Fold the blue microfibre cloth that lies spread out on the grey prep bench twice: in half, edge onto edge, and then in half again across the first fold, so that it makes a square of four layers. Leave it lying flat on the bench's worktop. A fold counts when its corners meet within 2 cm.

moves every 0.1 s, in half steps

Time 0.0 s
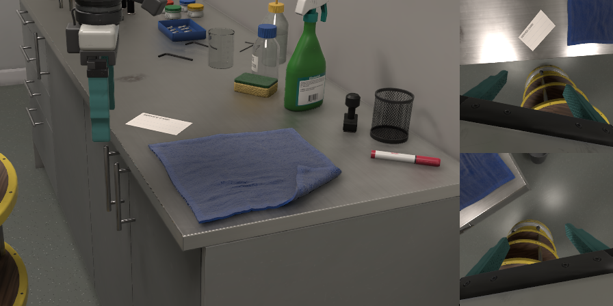C525 R456602492500600500510500400110e372510479 L438593604500600500510500400110e352509587

R497498500500500500460 L497498500500500500460
R509502508499492499460 L507502498500506500460
R526508525496482496460 L521510495500514500460
R546514542496470493500 L538516492500522500460
R562516554493460490500 L551520488500528500461
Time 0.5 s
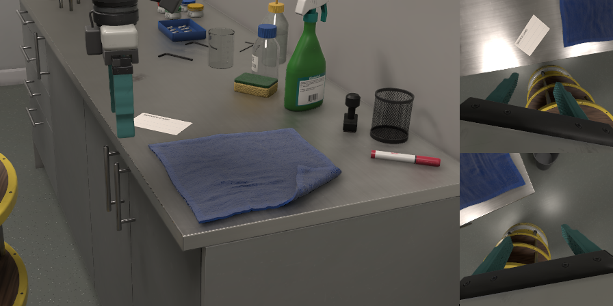C525 R464604499504600497527496404085e378511481 L444596603499600500497500400070e358510588

R568518562491456489460 L556522488500532500500
R571518565493454487460 L559524488501534499500
R571518565493454487460 L558524486500534497500
R571518562493454487465 L558522486499534499500
R571518562493454487500 L556524488500534500500
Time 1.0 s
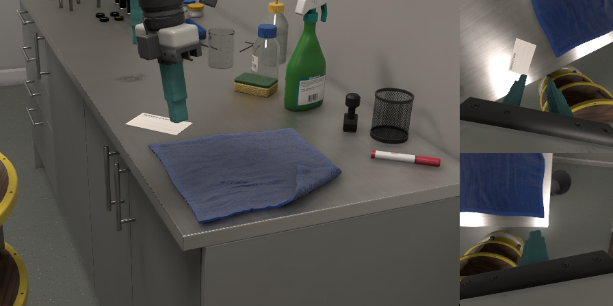C525 R485609516516598493564484425000e394515488 L461603600499600500465500406040e374513588

R569520564491454489500 L556526488501534499500
R569522564491454489500 L556528488500534497500
R569524561493454487500 L556530488499534499500
R566526561493452487500 L556532488500534500500
R568528559493452487500 L556536488501532499500
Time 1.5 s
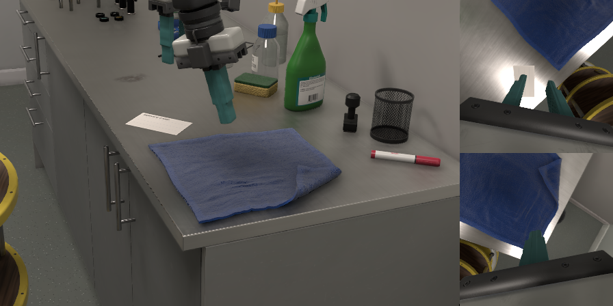C525 R505617534529596495588472462000e409523496 L477611596499600500437500423040e391519589

R566532558493454487500 L554540488501532499500
R563536555493454487500 L551544488500534500500
R561542555493454490500 L549552489499534499500
R559546551493454490500 L549558489500534497500
R556550551493454487500 L546562489501534499500
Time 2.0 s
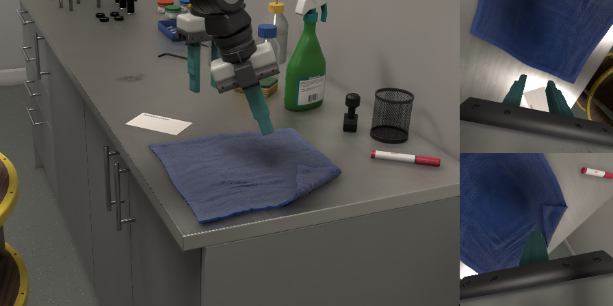C525 R522628549538593503592462506000e424535502 L492626593500600500415500447040e406528590

R555550550493454487500 L545562488500532500500
R546544542494462489500 L537556491500528500500
R534534528497472492500 L528542494500522497500
R519518518497482494500 L515522495500512497500
hold
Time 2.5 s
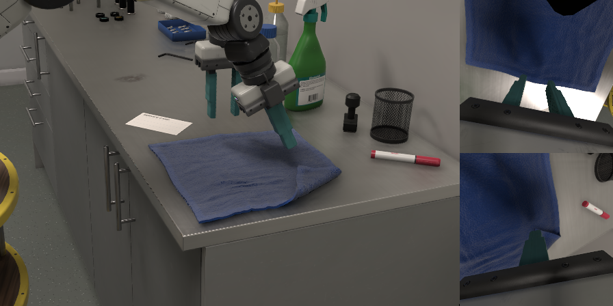C525 R533638558542590509584457533000e434546505 L500638591500600500406500465040e417537591

R499498501501498499500 L499500499
R497498497
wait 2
L497498497
R497496497 L497496497
L496496499
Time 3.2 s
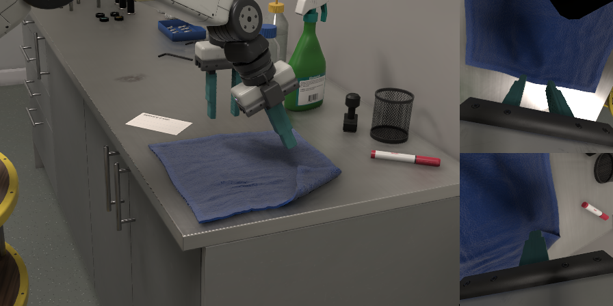C525 R533638558543590510584456533000e434546505 L500638591500600500406500465040e417537591

hold
hold
R497502500
R492518509500500503500
R488536519499498504500
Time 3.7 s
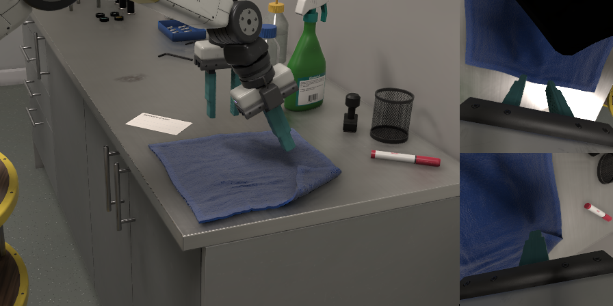C525 R532641559541591510584458533000e435546505 L500637591500600500406500465040e417537591

R489546520499498504500
R490546513
R493538504499500501500
R496528501
R497516500
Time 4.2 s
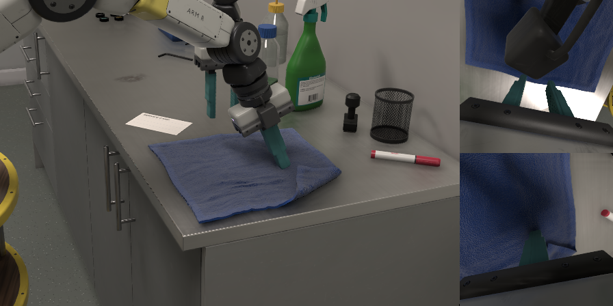C525 R531651562540591509585460534000e438551509 L500637591500600500406500465040e417537591

hold
hold
R497496497
R500490494
R515490484
R533492468 L497498497
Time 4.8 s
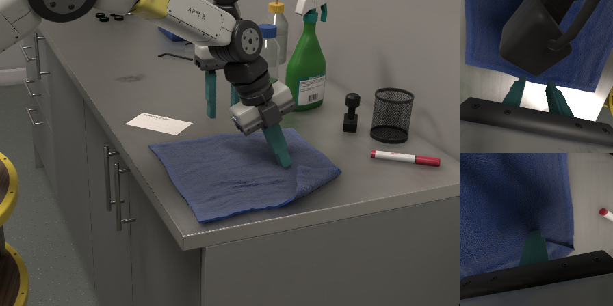C525 R532649561539591509585460534000e438552508 L500638591500600500406500465040e417537591

R546496455
R550498451
R550498451
R549498455
R544498460
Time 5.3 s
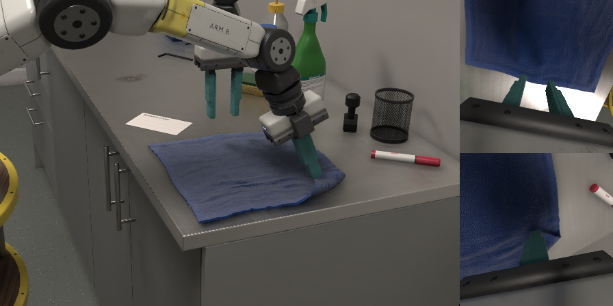C525 R546649548539592509585460534000e444560502 L500638591500600500406500465040e417537591

R540498461
R537490464
R532480467
R518460478
R503442486500500503510
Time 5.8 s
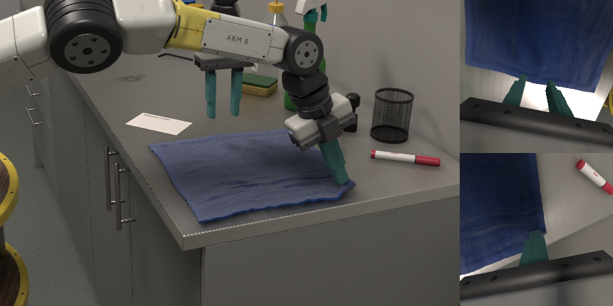C525 R555645539539592509585460534000e447567500 L500638591500600500406500465040e417537591

R470446482497500511500
R439462474495500520522
R422480469493500527500
R414494468492500531534
R413502466491500533500
